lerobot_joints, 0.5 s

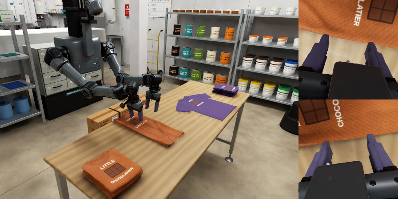R joints 47 -16 10 61 -27 -108 -60, 646 -87 105, 0 17 -99, 100 0 0, 65. L joints 46 -15 3 62 -10 -107 -72, 647 77 105, 0 -17 -99, -100 0 0, 67. Torso joints 406. Base. Camera 1390 -960 730, -54 74 -40, 80 60 2
{"right_j1.pos": 47.2, "right_j2.pos": -15.5, "right_j3.pos": 10.0, "right_j4.pos": 60.7, "right_j5.pos": -26.5, "right_j6.pos": -108.2, "right_j7.pos": -60.2, "right_grip.pos": 69, "left_j1.pos": 46.2, "left_j2.pos": -15.0, "left_j3.pos": 3.3, "left_j4.pos": 61.8, "left_j5.pos": -10.3, "left_j6.pos": -107.2, "left_j7.pos": -71.6, "left_grip.pos": 71, "t1.pos": 406.4, "forward.pos": 0.0, "left.pos": 0.0, "turn_left.pos": 0.0}

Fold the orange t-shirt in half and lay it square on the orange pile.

{"right_j1.pos": 48.2, "right_j2.pos": -13.1, "right_j3.pos": 6.8, "right_j4.pos": 51.2, "right_j5.pos": -25.5, "right_j6.pos": -99.3, "right_j7.pos": -59.6, "right_grip.pos": 69, "left_j1.pos": 47.3, "left_j2.pos": -13.8, "left_j3.pos": 2.6, "left_j4.pos": 52.7, "left_j5.pos": -10.3, "left_j6.pos": -99.1, "left_j7.pos": -71.5, "left_grip.pos": 71, "t1.pos": 406.4, "forward.pos": 0.1, "left.pos": 0.2, "turn_left.pos": 0.0}
